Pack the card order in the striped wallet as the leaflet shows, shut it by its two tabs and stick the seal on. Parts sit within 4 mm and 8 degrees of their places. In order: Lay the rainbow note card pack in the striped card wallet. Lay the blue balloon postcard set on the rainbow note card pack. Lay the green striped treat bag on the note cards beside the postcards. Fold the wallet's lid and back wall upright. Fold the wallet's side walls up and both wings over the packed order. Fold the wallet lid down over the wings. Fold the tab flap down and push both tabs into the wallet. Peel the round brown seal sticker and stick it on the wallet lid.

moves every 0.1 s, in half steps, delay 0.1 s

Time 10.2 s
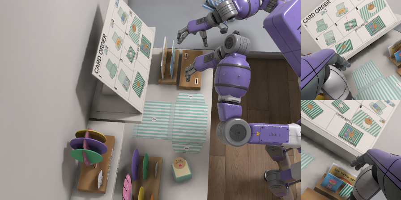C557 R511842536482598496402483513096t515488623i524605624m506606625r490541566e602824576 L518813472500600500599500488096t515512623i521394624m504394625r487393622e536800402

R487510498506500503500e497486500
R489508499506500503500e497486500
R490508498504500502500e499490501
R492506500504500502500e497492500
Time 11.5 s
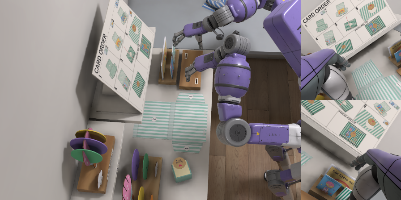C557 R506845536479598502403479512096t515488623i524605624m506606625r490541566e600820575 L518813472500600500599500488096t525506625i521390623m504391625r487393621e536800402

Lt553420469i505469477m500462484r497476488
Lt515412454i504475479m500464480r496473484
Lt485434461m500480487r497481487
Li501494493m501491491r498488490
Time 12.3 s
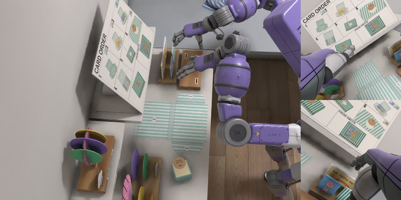C557 R506845536479598502403479512096t515488623i524605624m506606625r490541566e600820575 L518813472500600500599500488011t557406583i520384620m504377622r484373612e536800402

Lt472543502i498567505m502580458r506586463
Lt471537496m502537456r505552446
Lt480523495m501508479
Lt490512495i500504499m501502493
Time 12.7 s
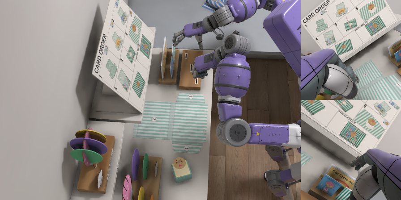C557 R506845536479598502403479512096t515488623i524605624m506606625r490541566e600820575 L518813472500600500599500488000t528448585i517449625m506456581r490459573e536800402

Lt496503496i500502500m500500495
Lt498503497i500502500m500500496 E509500
E532499
E565498
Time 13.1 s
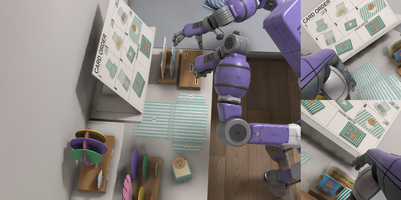C557 R506845536479598502403479512096t515488623i524605624m506606625r490541566e600820575 L518813472500600500599500488000t521455580i517452625m506457574r490460566e536800402

E595497
E609496
E603496
E578497
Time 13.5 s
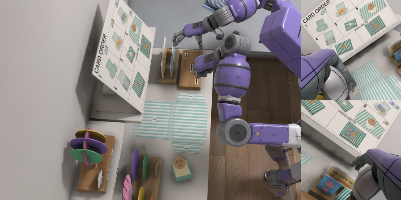C557 R506845536479598502403479512096t515488623i524605624m506606625r490541566e600820575 L518813472500600500599500488000t521456580i518452625m506457574r490460566e536800402

hold
hold
hold
hold
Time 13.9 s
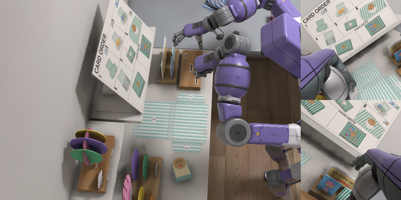C557 R506845536479598502403479512096t515488623i524605624m506606625r490541566e600820575 L518813472500600500599500488000t521456580i518452625m506457574r490460566e536800402

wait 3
E500494
E500476
E500455
E500446
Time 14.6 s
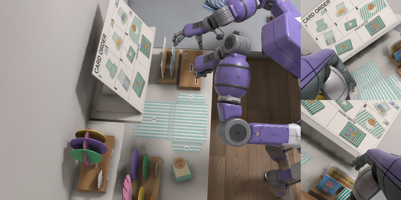C557 R506845536479598502403479512096t515488623i524605624m506606625r490541566e600820575 L518813472500600500599500488000t521456580i518452625m506457574r490460566e536800402

E500458
hold
hold
hold
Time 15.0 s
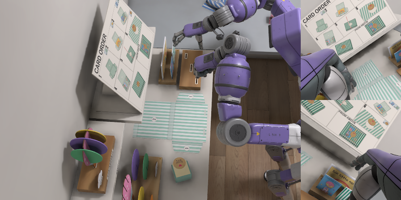C557 R506845536479598502403479512096t515488623i524605624m506606625r490541566e600820575 L518813472500600500599500488000t521456580i518452625m506457574r490460566e536800402

hold
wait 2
R496502502t500502501i500495501m500498500 L499504494
R491504505t500507501i500489501m500492500 L496512486500502500500e501500478
R483508512t500511501i500486501m500488500 L493522475500506502500e504500451
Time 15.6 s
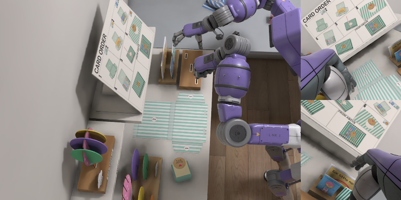C557 R506845536479598502403479512096t515489623i524602625m506605625r490541566e600820575 L518814471500600500599500488000t521456580i518452625m506457574r490460566e536800401

R474512517500500502500t500513501i500488500m500488500 L491530461500508502500e508500435
R465516524502500504500t500512500i500489500m500488500 L490540449500510502500e515500422
R457520529502502504500t500512500i500489500m500488500 L487548441500512502500e521504409
R451524530501502506500t500512500i500489500m500488500 L486552435502512502500e523522410
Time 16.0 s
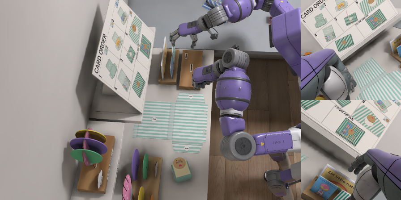C557 R499848540478597503403478512068t515504625i524586626m506589625r490541566e598821575 L516821462498600500598502481000t521456580i518452625m506457574r490460566e538800389

R445524529501500508500t500512500i500489500m500488500e479510491 L486552435502512502500
R444526521501500510500t500511500i500488500m500488500e472510487 L486552437500512502500
R443528515501500510500t500510500i500494500m500488500e470512486 L486552437500512502500
R449530508t500508500i500495500m500495500 L486554437500512502500
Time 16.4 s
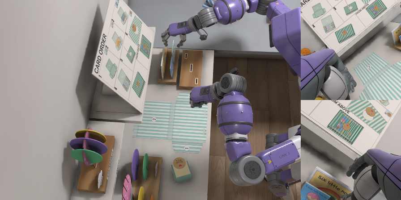C557 R486854546472596504405472512036t515520625i524570626m506572625r490541566e591824572 L512834446496600501596504471000t521456580i518452625m506457574r490460566e545809366

R455526508t500503500m500496500 L484552435502512504500e542554432
R468522506500500496500t500499500m500499500 L484550437502512504500e548546434
R480520502499500488500t500504499i500497499m500496499 L486552435500512502500e554536435
R488516501498500482500t500502500i500500499m500501500 L486552435500512502500
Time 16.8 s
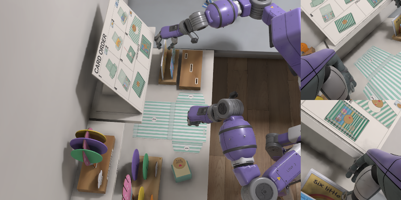C557 R479858547473596503404473512029t515523625i524568626m506565625r490541566e586826569 L510844434494600503593506463000t521456580i518452625m506457574r490460566e552817355

R486522502497500478500i500501500m501505501 L482552440500512502500
R486520502498500480500m501508501 L483548448500510502500
R488512499498500482500m501510502 L487538457500508502500
R490504499499500488500m500512502 L492526469
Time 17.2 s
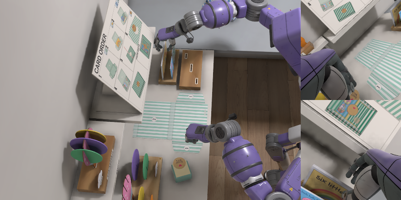C557 R479862547485599502402485513025t515525625i524569625m506562624r490541566e582825566 L507854422493600503589508456000t521456580i518452625m506457574r490460566e564822344

R490502501499500490500m500513502 L494516483502502500500
Rm500513502 L493510493500502500500
Rm500513501
R488500501 L496502500500500500500
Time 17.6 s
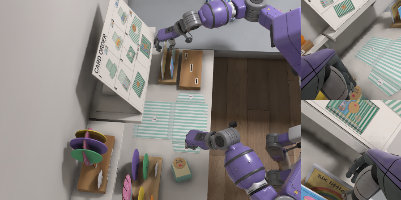C557 R479863547488599502402488513027t515525625i524569625m506565625r490541566e580825565 L506857418492600504588509454000t521456580i518452625m506457574r490460566e569823341

Rm500513501
Rt500504500i500497500m500503501
R488504501t500506500i500495500m500497501 L494502501
R488510501t500506500i500495500m500496500
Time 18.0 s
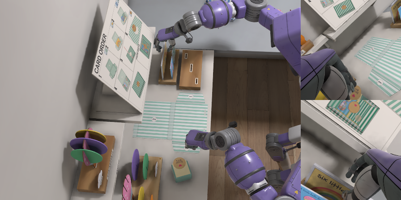C557 R479863547487599502402487513024t515527625i524567626m506565625r490541566e580825565 L506857418492600504588509454000t521456580i518452625m506457574r490460566e569823341

R490518501t500505500i500494500m500496500
R496522499t500505500i500494500m500496500
R498520498t500505500i500494500m500496501
R500516500t500505500i500494500m500496500
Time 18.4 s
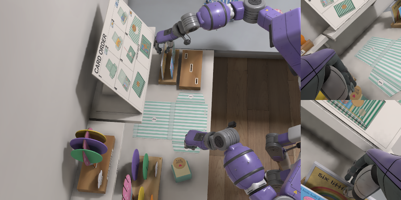C557 R477867547489599502401489513011t515533625i524560626m506558625r490541566e579826564 L506857418492600504588509454000t521456580i518452625m506457574r490460566e569823341

Rt500505500i500494500m500495500
Rt500505500i500494500m500495500
Rt500503499i499498499m500499499
Rt501511496i498496498m500496497r500500498
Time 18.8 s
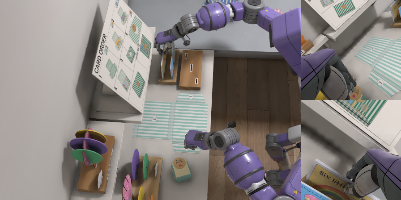C557 R478868547490600501401490513003t515536625i524554626m506554626r490541566e579827564 L506857418492600504588509454000t521456580i518452625m506457574r490460566e569823341

Rt501518493i498493497m500494496r500500497
Rt502519492i498491496m499492495r500500497
Ri498490496m499491496r500500497
Rr500500497
R500498500
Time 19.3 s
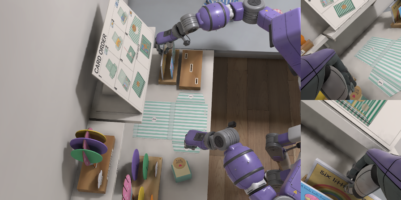C557 R478868547490600501401490513001t515538624i524554625m506554625r490541562e579827564 L506857418492600504588509454000t521456580i518452625m506457574r490460566e569823341

R500486500r500500497
R502472498
R501458492
R501452478r500501498
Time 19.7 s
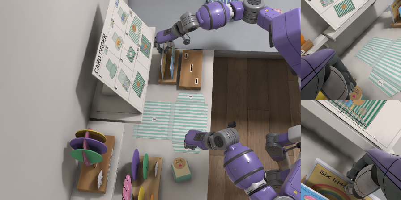C557 R478865547490600501401490513001t515538624i524554625m506554625r490541559e579826564 L506857418492600504588509454000t521456580i518452625m506457574r490460566e569823341

R499464446e487480492
R498484416
R498496400r500501499
R497498392
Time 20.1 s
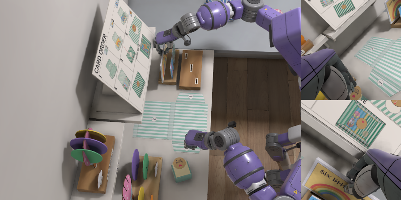C557 R478858537490599501401490513001t515538624i524554625m506554625r490542557e575823562 L506857418492600504588509454000t521456580i518452625m506457574r490460566e569823341

R497496392
R499496393e459496459
R503500395500500496500e458490455
R511504396499500490500
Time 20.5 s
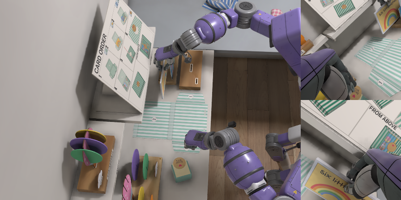C557 R477858513490600501401490513001t515538624i524554625m506554625r490542556e567823554 L506857418492600504588509454000t521456580i518452625m506457574r490460566e569823341

R525510406496500480500
R539518421495500472500
R546524430496500466500
R548526434495500462500
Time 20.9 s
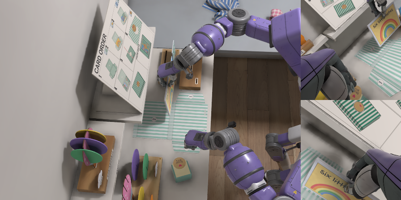C557 R484861491507600499401507514001t515538624i524554625m506554625r490542556e557823541 L506857418492600504588509454000t521456580i518452625m506457574r490460566e569823341

R549526436495502462500
R549526438496502464500
R544524444496500466500
R540522449494500470500e483504460
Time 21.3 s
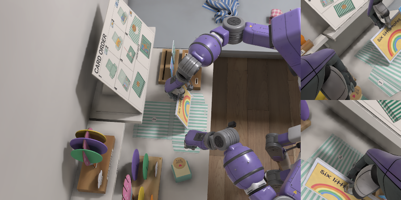C557 R494866479530595496406530514001t515538624i524554625m506554625r490542556e553824533 L506857418492600504588509454000t521456580i518452625m506457574r490460566e569823341

R528516464495502478500
R517510478498500486500
R509504489
hold
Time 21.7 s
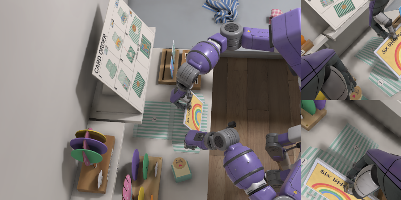C557 R502869470546588493413547513001t515538624i524554625m506554625r490542556e551825527 L506857418492600504588509454000t521456580i518452625m506457574r490460566e569823341

hold
hold
R502510502500498496500
R504520501499496494500
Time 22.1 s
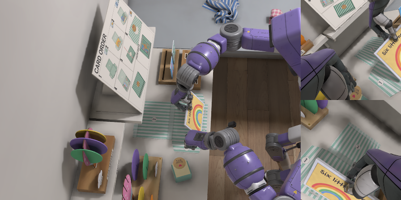C557 R502870470547588494413547513001t515538624i524554625m506554625r490542556e550826526 L506857418492600504588509454000t521456580i518452625m506457574r490460566e569823341

R504522500
R502520500500498496500
R502512500
hold
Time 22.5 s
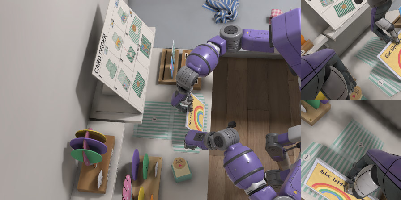C557 R503874470550587494414550511001t515538624i524554625m506554625r490542556e551828526 L506857418492600504588509454000t521456580i518452625m506457574r490460566e569823341

Rt501518493i498492497m499491495r500501499
hold
R498500500t501514496i499494498m500493497
R490496501t500505499i500498499m500498499r500499501
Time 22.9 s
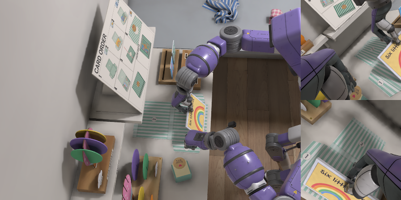C557 R503874470550586494414551511001t515538624i523554625m506554625r490543556e550828526 L506857418492600504588509454000t521456580i518452625m506457574r490460566e569823341

R484492502t500499500i500501500m500501500
R482500502i500501500m500501500
R484510502t500498499i500502500m500502500
R486518502i500502500m500502500
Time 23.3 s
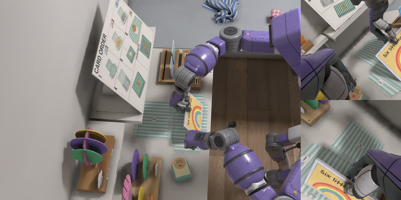C557 R500874470550586494414551511004t515536625i524556626m506555625r490542556e550827524 L506857418492600504588509454000t521456580i518452625m506457574r490460566e569823341

R486522502t500494500i500507500m500507500r500500501
R484526502t500489501i500511500m500511500r500499505
R486528502t500488501i500513500m500513500r500499505
R488528501r500499506
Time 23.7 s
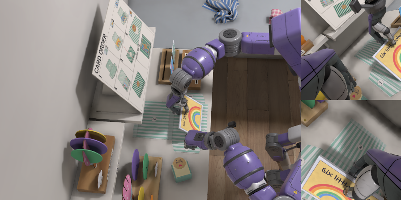C557 R497878470550586494415551511017t515531624i524562626m506562625r490542558e549829522 L506857418492600504588509454000t521456580i518452625m506457574r490460566e569823341

R488530501r500499505
R490532501
R490534501
R492534501r500500501
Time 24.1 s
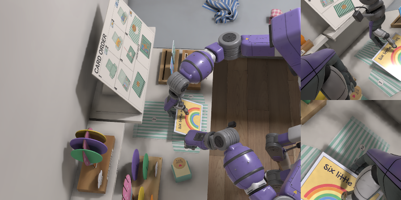C557 R494886471551586494415551511034t515523625i524572626m506571625r490540565e549833519 L506857418492600504588509454000t521456580i518452625m506457574r490460566e569823341

R494530501
R496526500
R496518500
R498508500
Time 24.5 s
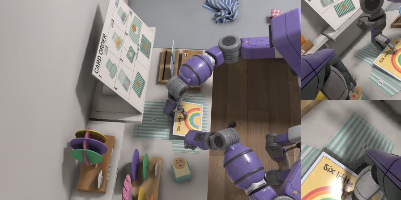C557 R493891471551586494415551511034t515522625i524572626m506571625r490540566e550835518 L506857418492600504588509454000t521456580i518452625m506457574r490460566e569823341

R498502500
R490502501
R480498502
R478482503i500501500
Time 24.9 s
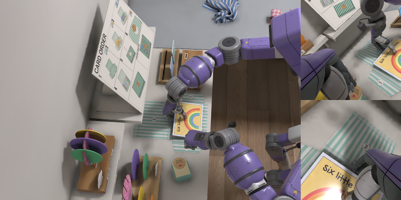C557 R491892471550586494414551511033t515522625i523570625m506571625r490540566e549835515 L506857418492600504588509454000t521456580i518452625m506457574r490460566e569823341

R483464506500500504500e494474499
R499448524502500514500e504472546
R518440544503500522500e519478588
R527442557504500530500e531482607
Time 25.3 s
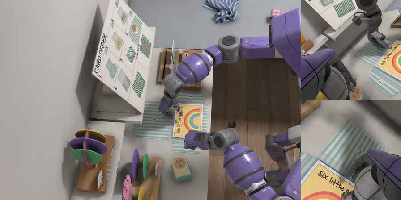C557 R489886473547588495412547511034t515522625i524571625m506571625r490540566e549831518 L506857418492600504588509454000t521456580i518452625m506457574r490460566e569823341

R530446563504500534500
R530450563504500534500
R530450563504500532500
R526452567504500532500
